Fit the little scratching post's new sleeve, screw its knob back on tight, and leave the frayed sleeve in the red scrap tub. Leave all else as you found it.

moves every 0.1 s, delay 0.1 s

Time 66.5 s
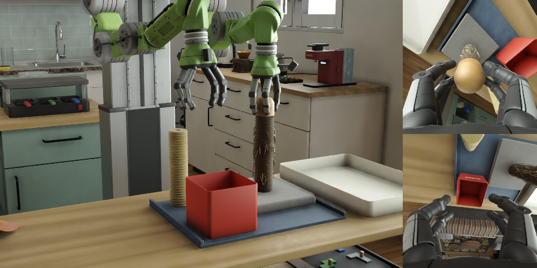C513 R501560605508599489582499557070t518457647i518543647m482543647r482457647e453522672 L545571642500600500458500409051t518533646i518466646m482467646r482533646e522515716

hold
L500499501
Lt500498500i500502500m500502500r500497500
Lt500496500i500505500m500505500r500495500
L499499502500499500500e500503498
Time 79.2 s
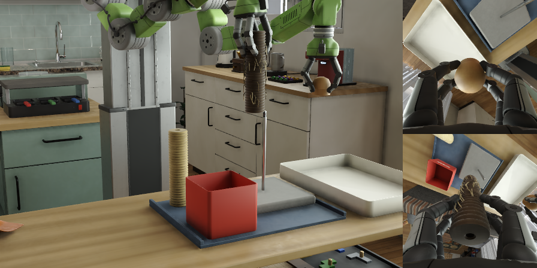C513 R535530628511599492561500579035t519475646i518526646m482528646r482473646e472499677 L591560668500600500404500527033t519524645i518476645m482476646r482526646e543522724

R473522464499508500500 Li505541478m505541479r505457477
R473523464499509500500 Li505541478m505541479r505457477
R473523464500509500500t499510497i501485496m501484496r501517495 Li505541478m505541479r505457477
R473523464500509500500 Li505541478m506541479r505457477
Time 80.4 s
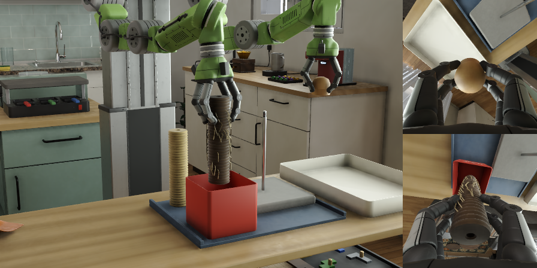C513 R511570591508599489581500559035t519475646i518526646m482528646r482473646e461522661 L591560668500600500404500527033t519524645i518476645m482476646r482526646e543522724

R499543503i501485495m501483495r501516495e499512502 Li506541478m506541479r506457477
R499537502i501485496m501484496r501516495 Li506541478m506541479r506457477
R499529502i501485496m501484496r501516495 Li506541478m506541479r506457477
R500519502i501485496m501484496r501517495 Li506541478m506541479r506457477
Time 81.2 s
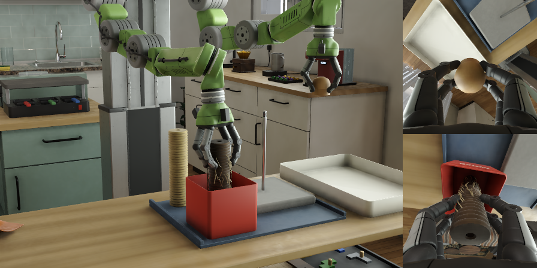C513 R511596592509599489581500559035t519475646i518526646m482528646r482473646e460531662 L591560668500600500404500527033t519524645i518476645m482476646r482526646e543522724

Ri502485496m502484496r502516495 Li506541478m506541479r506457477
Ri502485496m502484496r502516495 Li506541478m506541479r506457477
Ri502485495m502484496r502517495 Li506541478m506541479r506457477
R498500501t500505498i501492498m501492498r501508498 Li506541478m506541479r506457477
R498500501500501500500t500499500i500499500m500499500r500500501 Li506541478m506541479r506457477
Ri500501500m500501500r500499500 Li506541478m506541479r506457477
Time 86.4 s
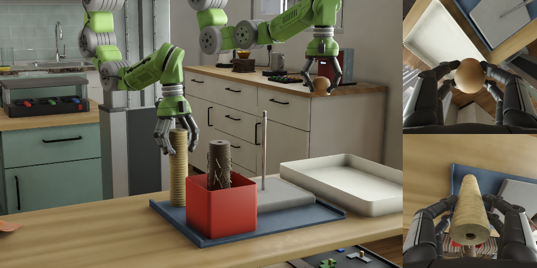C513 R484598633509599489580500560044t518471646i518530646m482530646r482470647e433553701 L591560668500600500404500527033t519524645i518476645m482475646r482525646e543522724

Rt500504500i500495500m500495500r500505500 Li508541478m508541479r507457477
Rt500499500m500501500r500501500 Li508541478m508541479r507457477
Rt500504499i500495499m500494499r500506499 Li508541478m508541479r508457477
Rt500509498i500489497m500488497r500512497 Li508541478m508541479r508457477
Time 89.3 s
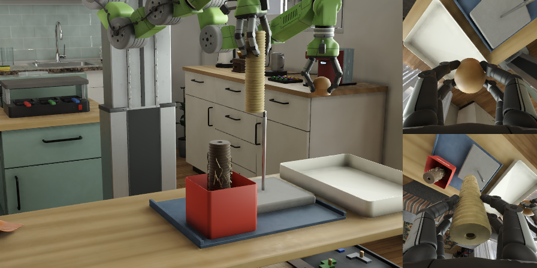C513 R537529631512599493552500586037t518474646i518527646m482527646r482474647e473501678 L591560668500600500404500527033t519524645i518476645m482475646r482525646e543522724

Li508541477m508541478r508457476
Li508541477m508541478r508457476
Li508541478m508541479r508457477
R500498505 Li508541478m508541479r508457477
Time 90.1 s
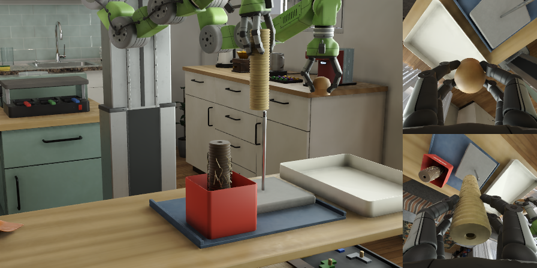C513 R541528636512599492552500586037t518474646i518527646m482527646r482474647e475500680 L591560668500600500404500527033t519524645i518476645m482475645r482525646e543522724

R507498516 Li508541477m509541478r508457476
R505500511 Li508541478m509541479r508457477
R502502506 Li508541478m509541479r508457477
R499504503 Li508541477m509541478r508457476
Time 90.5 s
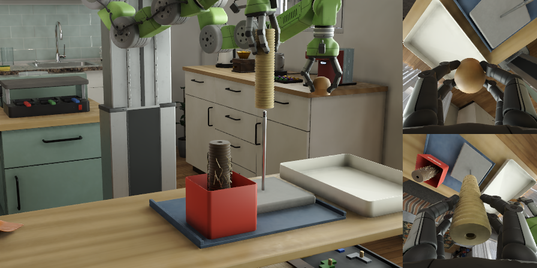C513 R545529642512599492552500585037t518474646i518527646m482527646r482474647e478501683 L591560668500600500404500527033t519524645i518476645m482475646r482525646e543522724

R498504502 Li508541477m509541478r508457476
R498503502 Li508541477m509541478r508457476
R498503501 Li508541477m509541478r508457476
R498504501 Li509541477m509541478r508457476
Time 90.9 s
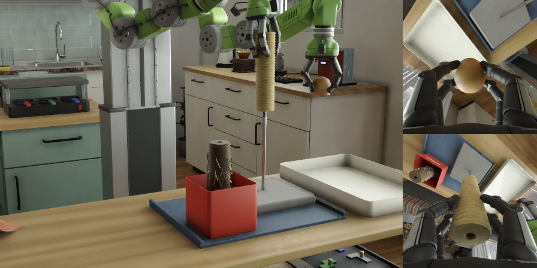C513 R545531642512599493552500586037t518474646i518527646m482527646r482474647e478503683 L591560668500600500404500527033t519524645i518476645m482475645r482525646e543522724

R497504501 Li509541477m509541478r508457476
R497502501 Li509541477m509541478r508457476
Li509541477m509541478r508457476
Re499489499 Li509541477m509541478r508457476
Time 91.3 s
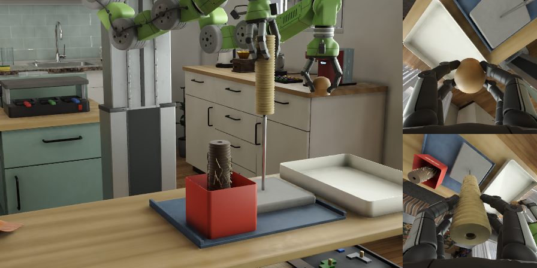C513 R545533642512599493552500585037t518474646i518527646m482527646r482474647e477505683 L591560668500600500404500527033t519524645i518476645m482475645r482525646e543522724

Re499489500 Li509541477m509541478r508457476
R498498501 Li509541477m509541478r508457476
Li509541477m509541478r508457476
R498501501 Li509541477m509541478r508457476
R498507500 Li509541477m509541478r508457476
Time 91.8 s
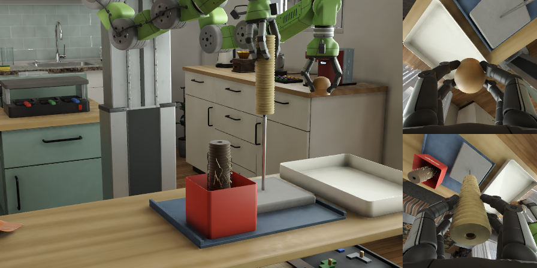C513 R545533642512599493552500586037t518474646i518527646m482527646r482474647e477504683 L591560668500600500404500527033t519524645i518476645m482475645r482525646e543522724

R499517500500500501500 Li509541477m509541478r508457476
R500528500e499512500 Li509541477m509541478r508457476e501501498
R500538501 Li509541477m509541478r508457476
R499544501500500500500 Li509541477m509541478r509457476
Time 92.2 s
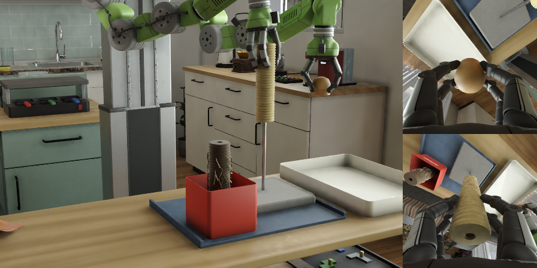C513 R545540642511599493552500586037t518474646i518527646m482527646r482474647e477508684 L591560668500600500404500527033t519524645i518476645m482475645r482525646e543522724

R498547501 Li509541477m509541478r509457476
R498548501 Li509541477m509541478r509457476
R498549501 Li509541477m509541478r509457476
R498550500 Li509541477m509541478r509457476
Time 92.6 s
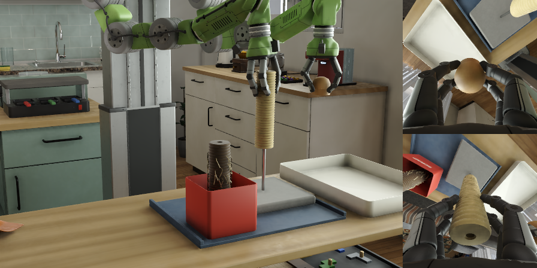C513 R546560642511599493552500586037t518474646i518527646m482527646r482474646e475521685 L591560668500600500404500527033t519524645i518476645m482475645r482525646e543522724

R499547500 Li509541477m509541478r509457476
R498543500 Li509541477m509541478r509457476
R498536500 Li509541477m509541478r509457476
R499526500 Li509541477m509541479r509457476
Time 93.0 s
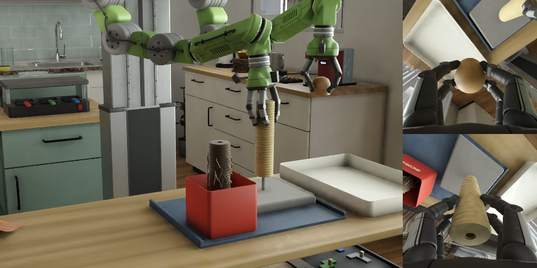C513 R546581642511599493552500586037t518474646i518527646m482527646r482474646e473532686 L591560668500600500404500527033t519524645i518476645m482475645r482525646e543522724

R499516501 Li509541477m509541479r509457476
R498508501 Li509541477m509541478r509457476
R498503500 Li509541477m509541478r509457476
Li509541477m509541478r509457476
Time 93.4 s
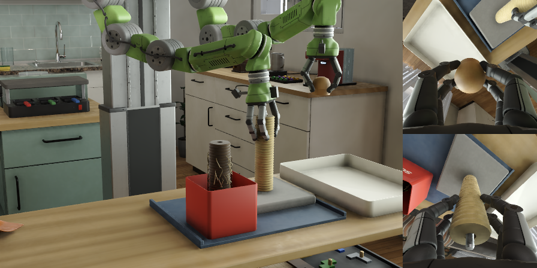C513 R546590642511599493552500586037t518474646i518527646m482527646r482474646e473536687 L591560668500600500404500527033t519524645i518476645m482475645r482525646e543522724

Li509541477m509541479r509457476
Li509541477m509541479r509457476
Li509541477m509541478r509457476
R499500501t500506498i500492498m500492498r500508498 Li509541477m509541478r509457476
R499499501t500499500i500499500m500499500r500501500 Li509541477m509541479r509457476
Ri500501500m500501500r500499500 Li509541477m509541479r509457476
Rt500499500i500502500m500502500r500499500 Li509541477m509541479r509457476
Rt500498500i500502500m500502500r500498500 Li509541477m509541478r509457476
R498499500500501500500t500497500i500503500m500503500r500498500 Li509541477m509541478r509457476
R498495500t500491500i500509500m500508500r500491500 Li509541477m509541479r509457476
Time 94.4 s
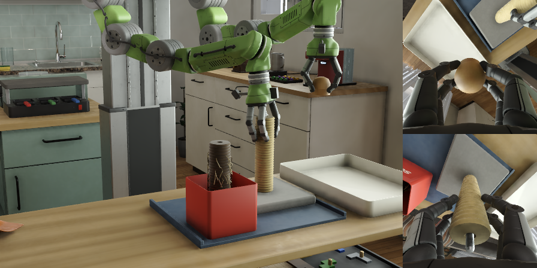C513 R546590642511599493552500586042t519471647i518529646m482529646r482472647e473536686 L591560668500600500404500527033t519524645i518476645m482475645r482525646e543522724

R498487501t500487500i500514500m500513500r500486500 Li509541477m509541479r509457476
R498474501i500511500 L496499500500501500500i509541477m509541479r509457476
R498460501 L492499498500502500500i509541478m509541479r509457476
R496452499 L483499492500504500500i509541478m509541479r509457476
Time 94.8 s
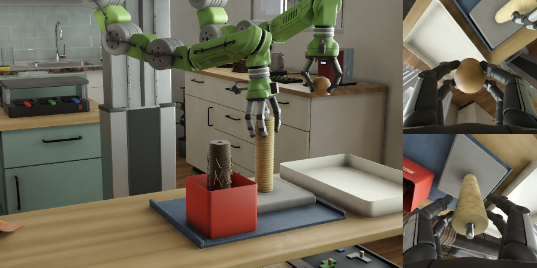C513 R546585642511599493553500585066t519459647i518541646m482540647r482460647e473534686 L590560668500600500404500528033t519524645i518476645m482475646r482525646e543522724

R494450498 L471499484500507500500i509541477m509541479r509457476
R487458491501503500500 L461500479500509500500i509541477m509541478r509457476
R477471482501506500500 L456500476500511500500i509541477m509541479r509457476
R467483474500508500500 L454500475500512500500i509541477m509541479r509457476
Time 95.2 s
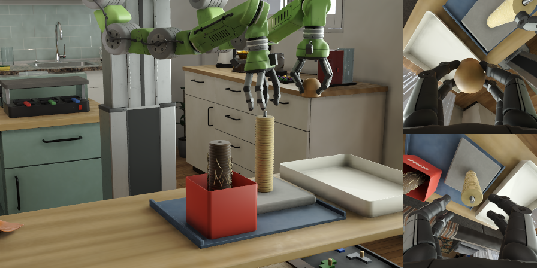C513 R544565640511599493554500584069t519457647i518542646m482542646r482457647e473526684 L580560662500600500407500537033t519524645i518476645m482475645r482525646e538523722

R461490468500509500500 L454500475500511500500i509541477m509541479r509457476
R458494465500510500500 L454500475500511500500i509541477m509541479r509457476
R458496465500511500500 L455500475499511500500i509541477m509541479r509457476
R458496466500511500500 L459501478499511500500i509541477m509541479r509457476
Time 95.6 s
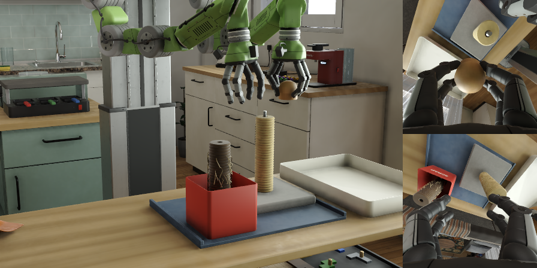C513 R528560627511599491564499576069t519457647i518543646m482542646r482457647e466525679 L561561651500600501414500552033t519524645i518476645m482475646r482525646e530524717

R458495466500511500500 L466503482500509500500i509541477m509541479r509457476
R459496467500511501500 L476506488500506501500i509541477m509541479r509457476
R461495468499510501500 L488509495i509541477m509541479r509457476
R467495473499508500500 L497511500i509541477m509541479r509457476
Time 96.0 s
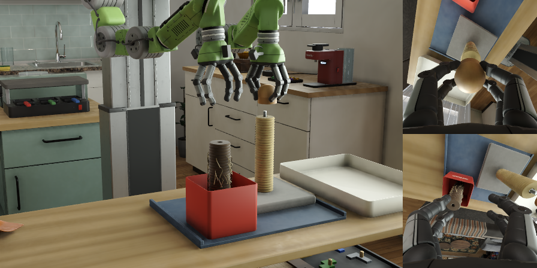C513 R510559612510599490576499565069t519457647i518543646m482542646r482457647e458525673 L546562642500600501422500563033t519524645i518476645m482475646r482525646e524525712

R476497481499506500500 L500509502i509541477m509541479r509457476
R486498490499504500500 L501504502i509541477m509541479r509457476
Li509541477m509541479r509457476
L500499502i509541477m509541479r509457476
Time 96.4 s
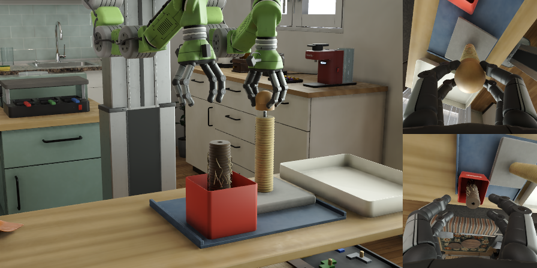C513 R500557602509599489582499557069t519457647i518543646m482542646r482457647e454525669 L546566642500600500422500563033t519524645i518476645m482475646r482525646e523528712

Li509541477m509541479r509457476
Li509541477m509541479r509457476
R499499501 Li509541477m509541479r509457476
Li509541477m509541479r509457476
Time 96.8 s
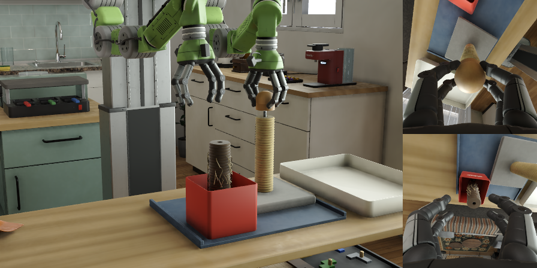C513 R499557602509599488582500557069t519457647i518543646m482542646r482457647e454525669 L546566642500600500422500563033t519524645i518476645m482475646r482525646e524528712

L499500502i509541477m509541479r509457476
L500501502i509541477m509541479r509457476
L500503502i509541477m509541479r509457476
L500503502i509541477m509541479r509457476
L499504502i509541477m509541479r509457476
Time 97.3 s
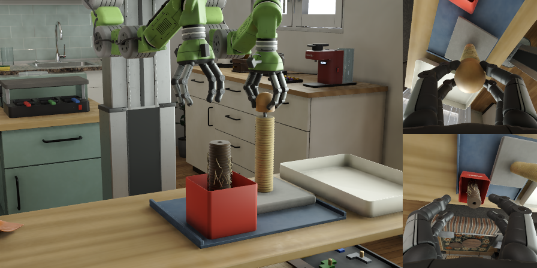C513 R499557602509599488582500557069t519457647i518543646m482542646r482457647e454525669 L546568642500600500422500563033t519524645i518476645m482475646r482525646e524529712

L499504502i509541477m509541479r509457476
Li509541478m509541479r509457476
Li509541478m509541479r509457476
Li509541478m509541479r509457476
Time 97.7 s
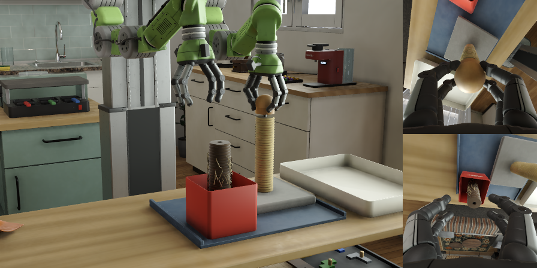C513 R499557602509599488582500557069t519457647i518543646m482542646r482457647e454525669 L546569642500600500422500563033t519524645i518476645m482475646r482525646e523530713

Li509541477m509541479r509457476
Li509541477m509541479r509457476
Li509541478m509541479r509457476
Li509541478m509541479r509457476
Li509541478m509541479r509457476
Li509541477m509541479r509457476
Li509541477m509541479r509457476
Li509541478m509541479r509457476
Li509541478m509541479r509457476
L500499502500501500500i509541478m509541479r509457476
L500501502i509541477m509541479r509457476
L500502502500501499500i509541477m509541479r509457476
L500503502i509541478m509541479r509457476
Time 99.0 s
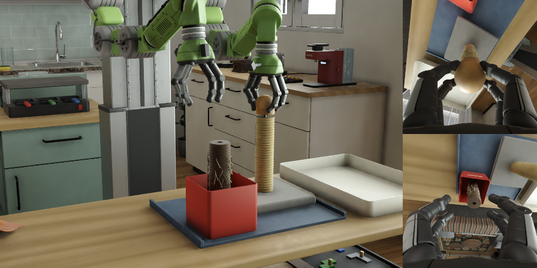C513 R499557602509599488582500557069t519457647i518543646m482542646r482457647e454525669 L546570642500600500423500564033t519524645i518476645m482475646r482525646e523530713

L500503502500505500500i509541478m509541479r509457476
L500501503500511500500i509541477m509541478r509457476
L500501503500524500500i509541477m509541478r509457476
L500501502500540500500i509542477m509541478r509457476
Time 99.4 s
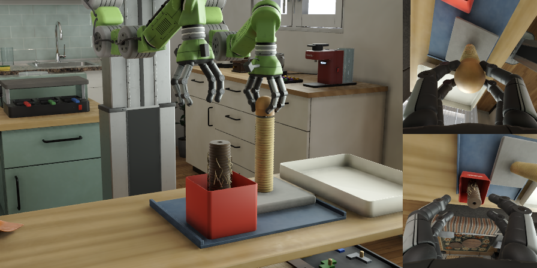C513 R499557602509599488582499557069t519457647i518543646m482542646r482457647e454525669 L546570642501600500431501573033t519524645i518475645m482475646r482525645e523531713

L500501503500552500500i509542478m509541479r509457477
L500501503501556500500i509541477m509541478r509457476
L500501502501556500500i509542477m509541479r509457476
L500501502500556500500i509542477m509541479r509457476
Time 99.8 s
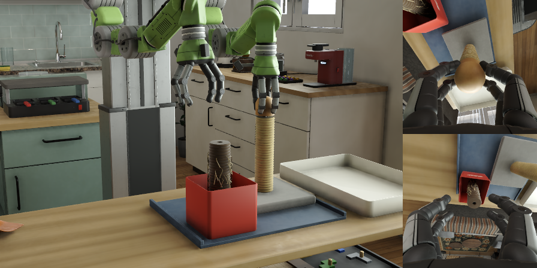C513 R499557602509599488582499557069t519457647i518543646m482542646r482457647e454525669 L546570642500600500499500600033t519524645i518475645m482475645r482525645e523528714

L500501503500556500500i509541478m509541479r509457477
L500501502501556500500i509542477m509541478r509457476
L500501502501556500500i509542477m509541478r509457476
L500501502500557500500i509541477m509541478r509457476
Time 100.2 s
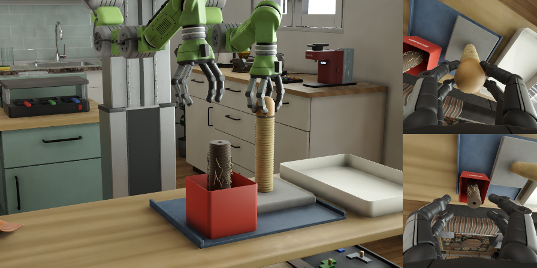C513 R499557602509599488582500557069t519457647i518543646m482542646r482457647e454525669 L546570642500600500573500568033t519524645i518475645m482475645r482525645e523524715

L500501502500556500500i509542477m509541479r509457476
L500501502500556500500i509542478m509541479r509457477
L500501502500556500500t498473488i509542478m509541479r509457477
L500501502500556499500i509541477m509541478r509457476
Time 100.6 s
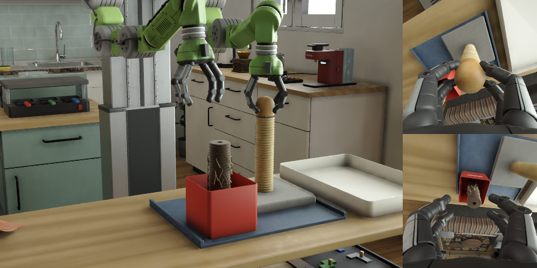C513 R499557602509599488582500557069t519457647i518543646m482542646r482457647e454525669 L546570642500600500600500492033t519524645i518475645m482475646r482525645e523521715

L500501502500556499500i509541477m509541479r509457476e500500498
L500501502500556500500i509541477m509541478r509457476
Re500490500 L500501502500555500500i509541478m509541479r509457477e501502497
Re500489500 L500501502500555499500i509541478m509541479r509457477
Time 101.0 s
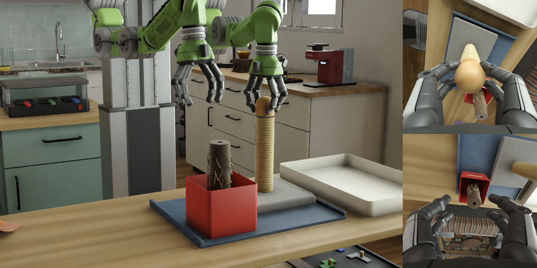C513 R499557602509599488582500557069t519457647i518543646m482542646r482457647e454525669 L546570642500600500561500421033t518524645i518476645m482475645r482525645e523519716

Re500493500 L499501502500556499500i509541478m509541479r509457477e500502499
L500501502500556500500i509541477m509541478r509457476e501504498
L500501502500555500500i509541477m509541478r509457476e501504498
L500501502500556500500i509541477m509541478r509457476
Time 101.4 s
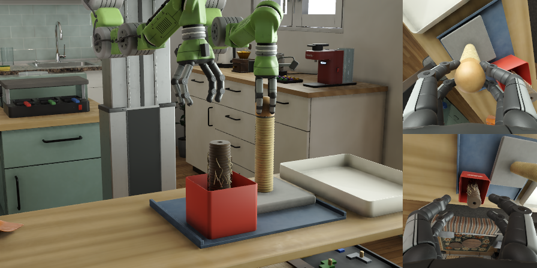C513 R499557602509599488582500557069t519457647i518543646m482542646r482457647e453523670 L546570642500600500484500401033t518524645i518476645m482475645r482525645e523519715

Re501499498 L499501502500556500500i509541478m509541479r509457477e500502499
L499501502500556500500i509541478m509541479r509457477
L500501503500556500500i509541478m509541479r509457477
L500501503500555500500i509541477m509541478r509457476
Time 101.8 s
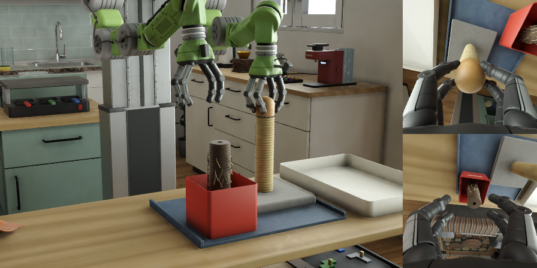C513 R499557602509599488582500557069t519457647i518543646m482542646r482457647e453523670 L546571642500600500416500446033t518524645i518476645m482475646r482525645e522519715

L500501503500543500500i509541477m509541478r509457476
L500501503500522500500i509541477m509541478r509457476
Li509541478m509541479r509457477
Li509541478m509541479r509457477
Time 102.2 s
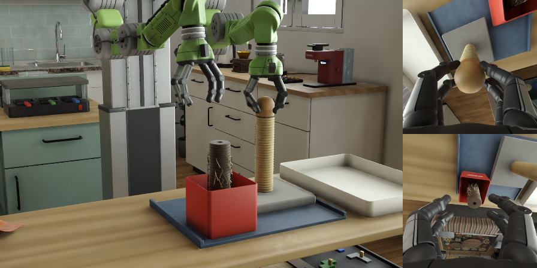C513 R499557602509599488582499557069t519457647i518543646m482542646r482457647e453523670 L546571642500600500400500493033t518524645i518475645m482475645r482525645e522516716

Li509541477m509541478r509457476
Lt499485495i503523492m503523492r503476491
L499500502t501500500i500501500m500501500r500499500
Re501499498 L499499502500498500500t500501500i500499500m500499500r500501500e501505497
Re501498498 L499499502t499501500i500499500m500499500r500501500e501507497
L499499502500494500500t499502500i500499500m500499500r500501500e501502498
